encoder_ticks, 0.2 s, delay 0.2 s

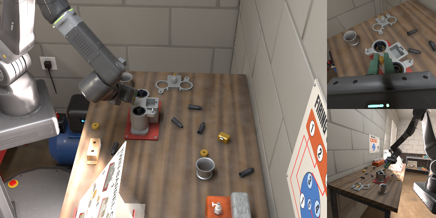R joints 50 33 99 59 63 56, 421 -215 136, 61 47 -64, 61 -79 0, 11. Torso joints 482. Base. Camera 116 -1260 1028, 28 69 -67, 93 -37 0
2615,2423,3176,2722,2762,2690,11,482,0,0,2048

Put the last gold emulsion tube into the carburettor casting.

2617,2438,3179,2730,2753,2671,0,482,0,0,2048
